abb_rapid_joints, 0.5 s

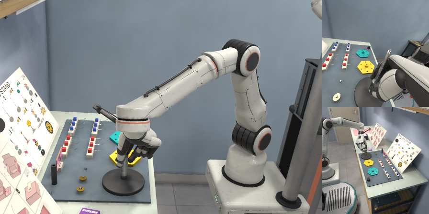R joints -35 20 92 -71 122 125, 532 143 106, 27 -19 -94, -54 -84 2, 24, tips 21 44 177, 34 88 178, 9 91 178, -14 60 81, -32 59 73. Torso joints 334. Base. Camera 543 1111 721, -11 -91 -40, -99 8 9
MoveAbsJ [-34.5,20.4,91.7,-71.4,122.5,125.1], vmax, fine, tool0;
g_MoveTo 24.0;
Set_thumb [21.4,43.9,176.9];
Set_index [34.1,87.7,178.3];
Set_middle [8.8,90.7,178.2];
Set_ring [-14.5,59.9,80.5];
Set_little [-31.6,59.0,73.0];
Set_torso [333.8];
Set_base [0.0,0.0,0.0];

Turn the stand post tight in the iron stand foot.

MoveAbsJ [-37.0,0.4,116.7,-69.5,85.0,115.3], vmax, fine, tool0;
g_MoveTo 29.2;
Set_thumb [21.1,41.4,176.9];
Set_index [33.7,92.2,178.3];
Set_middle [8.8,92.0,178.1];
Set_ring [-14.3,58.0,91.5];
Set_little [-30.7,56.4,80.7];
Set_base [0.0,0.1,0.0];
